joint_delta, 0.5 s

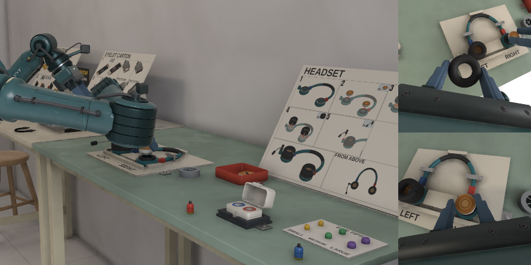R joints 73 53 -77 118 -137 68 58, 538 -172 59, 69 14 -71, 22 -98 1, 38. L joints 58 19 -32 102 -126 99 6, 540 63 144, 42 -44 -79, -72 -70 0, 58. Torso joints 267. Camera -391 -1225 349, 72 67 -18, 68 -73 1

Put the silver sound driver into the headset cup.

R492499497497490494502497 L500500500500500500500491
